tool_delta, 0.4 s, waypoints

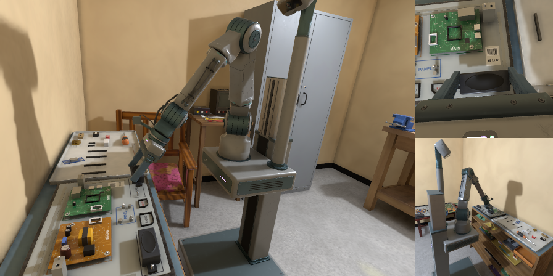R -209 340 668, -53 83 -20, -37 -1 93, 87. Base. Camera 417, 3 30 95, 100 -9 0

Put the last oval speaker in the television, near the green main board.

R494494508500501501490 B500500500
